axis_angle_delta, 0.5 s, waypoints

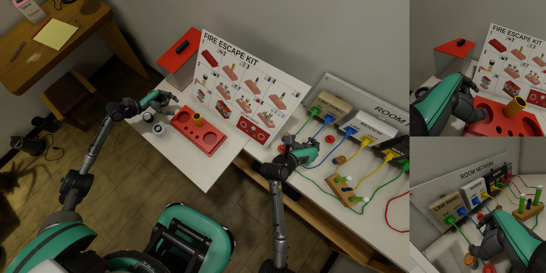R 714 -279 74, 76 18 -63, 24 -97 1, 26, tips 15 19 124, 15 75 125, 6 44 75, -10 40 66, -21 39 59. L 633 227 99, 19 -77 -62, -97 -23 -1, 28, tips 15 -17 124, 15 -77 126, 6 -44 74, -10 -40 66, -21 -39 59. Base. Camera 401 -132 754, 24 26 -94, 44 -89 -13

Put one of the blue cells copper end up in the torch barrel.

right position: -0.7 0.3 0.1; rotation: 0.00 0.00 1.00 4.5; gripper: 2.6; thumb: 0.0 0.0 0.0; index: 0.0 0.0 0.0; middle: 0.0 0.0 0.0; ring: 0.0 0.0 0.0; little: -0.1 0.0 0.0
left position: 0.0 0.0 0.0; gripper: 2.7; thumb: 0.0 0.1 0.0; index: 0.0 0.0 0.0; middle: 0.0 0.0 0.0; ring: 0.0 0.0 0.0; little: 0.0 0.0 0.0
